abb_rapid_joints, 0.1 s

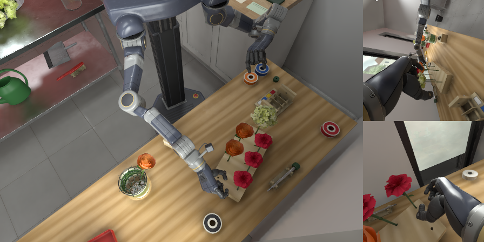R joints 20 78 -74 39 74 -30 57, 809 -116 989, 34 69 -64, 91 -42 3, 18, tips 17 24 106, 17 70 108, 6 43 74, -9 40 66, -21 39 59. L joints 72 61 -43 114 101 -84 -62, 438 232 1109, 63 -16 -76, -6 97 -25, 48, tips 15 -4 125, 15 -90 126, 6 -44 74, -10 -41 66, -21 -39 60. Torso joints 547. Base. Camera 954 -324 1938, -45 15 -88, 42 90 -6
T_ROB_R: MoveAbsJ [19.9,78.2,-74.4,39.2,74.3,-29.9,57.4], vmax, fine, tool0;
T_ROB_R: g_MoveTo 17.6;
T_ROB_R: Set_thumb [16.5,23.8,105.9];
T_ROB_R: Set_index [17.4,69.5,107.7];
T_ROB_R: Set_middle [6.5,43.1,74.4];
T_ROB_R: Set_ring [-9.5,40.2,66.2];
T_ROB_R: Set_little [-21.3,38.7,59.3];
T_ROB_L: MoveAbsJ [72.2,60.9,-42.6,113.7,101.5,-83.8,-62.5], vmax, fine, tool0;
T_ROB_L: g_MoveTo 47.8;
T_ROB_L: Set_thumb [14.7,-3.9,124.7];
T_ROB_L: Set_index [14.8,-89.7,125.6];
T_ROB_L: Set_middle [6.2,-43.7,74.2];
T_ROB_L: Set_ring [-9.8,-40.5,65.9];
T_ROB_L: Set_little [-21.0,-39.1,59.6];
Set_torso [547.0];
Set_base [0.0,0.0,0.0];

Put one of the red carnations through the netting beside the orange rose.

T_ROB_R: MoveAbsJ [18.3,78.2,-74.5,38.0,73.0,-29.2,59.3], vmax, fine, tool0;
T_ROB_R: g_MoveTo 17.7;
T_ROB_R: Set_thumb [16.5,23.7,105.9];
T_ROB_R: Set_index [16.4,68.5,107.6];
T_ROB_R: Set_middle [6.5,43.1,74.5];
T_ROB_R: Set_ring [-9.6,40.6,65.6];
T_ROB_R: Set_little [-21.1,38.7,59.3];
T_ROB_L: MoveAbsJ [72.2,60.9,-42.6,113.6,101.5,-83.8,-62.5], vmax, fine, tool0;
T_ROB_L: Set_index [14.8,-90.1,125.6];
T_ROB_L: Set_middle [6.2,-43.7,74.1];
T_ROB_L: Set_little [-21.5,-39.4,59.3];
